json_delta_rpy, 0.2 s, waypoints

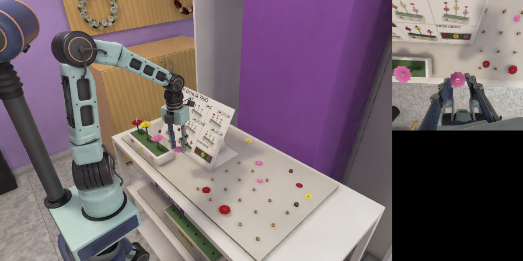R 389 45 181, -1 -1 -100, 26 -96 1, 44. Base. Camera -136 -698 819, 55 65 -53, 75 -66 -4

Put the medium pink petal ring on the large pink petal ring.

{"arm": {"position": {"x": 1.9, "y": 53.7, "z": 12.0}, "rotation": {"roll": 0.5, "pitch": 0.1, "yaw": 0.0}, "grip": 0.28}, "base": {"forward": 0.0, "left": 0.1, "turn_left": 0.0}}
